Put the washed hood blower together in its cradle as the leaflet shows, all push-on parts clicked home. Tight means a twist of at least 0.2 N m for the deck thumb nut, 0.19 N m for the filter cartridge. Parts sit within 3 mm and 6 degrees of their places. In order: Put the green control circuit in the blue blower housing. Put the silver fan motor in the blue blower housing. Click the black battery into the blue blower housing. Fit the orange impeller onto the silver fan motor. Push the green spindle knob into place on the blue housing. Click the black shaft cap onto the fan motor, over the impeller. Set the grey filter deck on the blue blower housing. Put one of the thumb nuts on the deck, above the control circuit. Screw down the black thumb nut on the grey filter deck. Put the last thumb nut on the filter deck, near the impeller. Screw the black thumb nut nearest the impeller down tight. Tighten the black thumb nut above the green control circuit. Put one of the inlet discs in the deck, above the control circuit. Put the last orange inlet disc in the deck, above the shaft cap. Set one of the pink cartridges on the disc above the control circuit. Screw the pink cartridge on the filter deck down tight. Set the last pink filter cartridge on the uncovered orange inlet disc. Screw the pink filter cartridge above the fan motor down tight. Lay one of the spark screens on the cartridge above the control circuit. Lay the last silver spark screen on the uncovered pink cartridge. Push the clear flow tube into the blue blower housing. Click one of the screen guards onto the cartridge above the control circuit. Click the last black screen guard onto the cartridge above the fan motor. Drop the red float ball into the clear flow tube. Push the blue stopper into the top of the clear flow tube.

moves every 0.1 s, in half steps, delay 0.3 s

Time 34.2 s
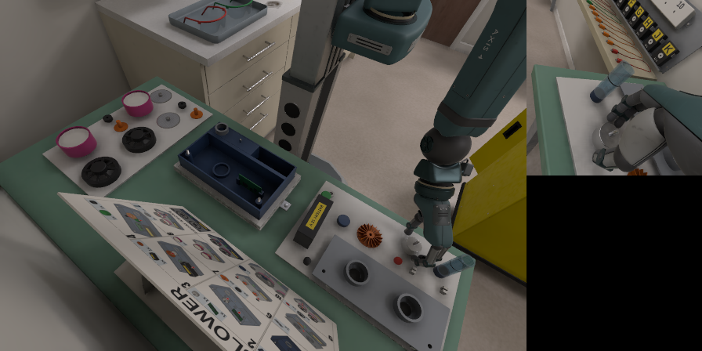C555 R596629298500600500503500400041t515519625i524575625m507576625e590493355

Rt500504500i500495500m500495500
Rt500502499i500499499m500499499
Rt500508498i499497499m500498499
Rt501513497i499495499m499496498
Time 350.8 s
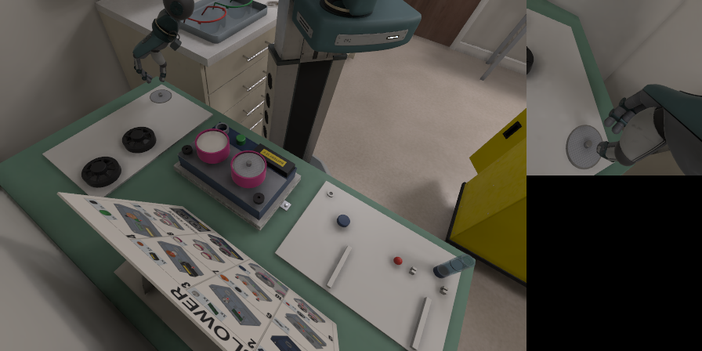C555 R424618424500600500400500496023t515528624i524566625m506566625e491486430

R502540496
R502540498
R500532500
R500524500
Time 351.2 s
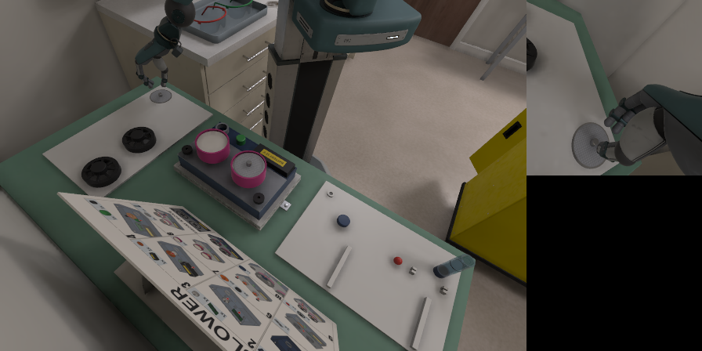C555 R424623423500600500400500496023t515528624i524566625m506566625e489489430

R500518500
R500510500
hold
hold
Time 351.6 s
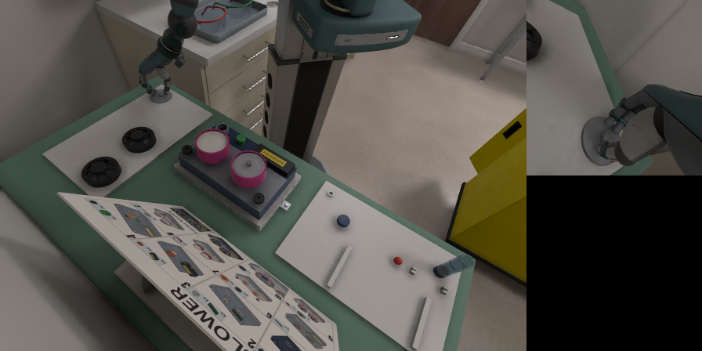C555 R424630423500600500400500495023t515528624i524566625m506566625e485495430

Rt500502500i500497500m500498500
Rt500504500i500495500m500495500
Rt500504500i500495500
Rt500504500i500495500m500495500
Rt500504500i500495500m500495500
